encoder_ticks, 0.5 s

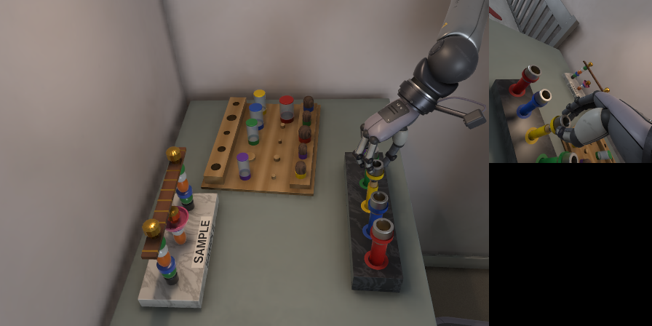R joints 126 64 58 142 -116 -53 61, 401 -72 160, 8 5 -100, 88 46 9, 18, tips 13 23 104, 20 54 105, 5 55 105, -9 36 47. Torso joints 731. Base. Camera 475 486 687, 21 -70 -68, -98 -19 -10
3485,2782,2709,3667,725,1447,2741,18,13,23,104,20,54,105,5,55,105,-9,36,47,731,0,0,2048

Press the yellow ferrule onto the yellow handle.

3456,2774,2690,3668,670,1457,2768,3,15,38,100,19,47,103,4,47,103,-9,36,48,731,0,0,2048
